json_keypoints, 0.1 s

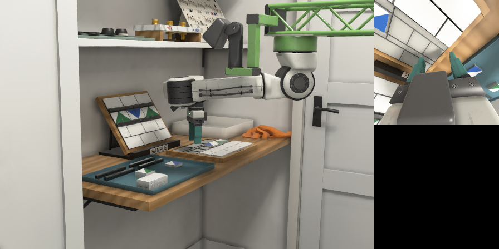R 782 -80 76, 0 0 -100, -78 62 0, 63. Base. Camera -282 1457 438, 58 -80 -16, -81 -58 1
{"arm": {"points": [781.7, -79.9, 196.0, 814.5, -105.8, 76.1, 749.9, -54.3, 75.8]}, "base": [0.0, 0.0, 0.000]}

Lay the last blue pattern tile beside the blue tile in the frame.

{"arm": {"points": [776.7, -41.8, 196.6, 804.0, -72.1, 76.4, 749.3, -10.2, 76.8]}}
